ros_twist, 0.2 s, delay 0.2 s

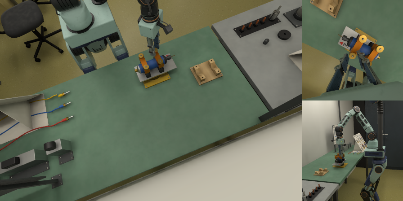R 338 288 148, -1 0 -100, 70 -71 0, 34. Base. Camera 829 154 789, -37 4 -93, 36 93 -11

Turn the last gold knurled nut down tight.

twist: {linear: {x: 0.000, y: 0.000, z: 0.000}, angular: {x: 0.00, y: 0.00, z: 0.02}}
gripper: {position: 0.000}
cmd_vel: {linear: {x: 0.000, y: 0.000}, angular: {z: 0.00}}
